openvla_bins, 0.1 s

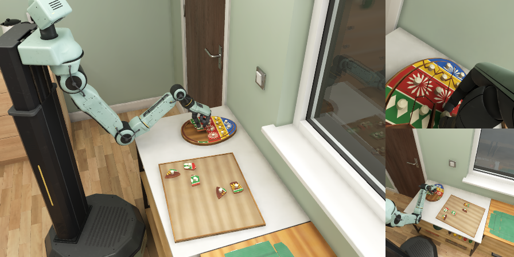R 49 -21 2053, 2 80 60, 99 -9 10, 2, tips 19 41 148, 22 70 150, 8 54 76, -13 52 67. Base. Camera 2025, -2 -80 -60

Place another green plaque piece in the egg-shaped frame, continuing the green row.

128 128 128 128 132 131 1 128 128 128 128 128 128 128 128 128 128 128 128 128 128 128
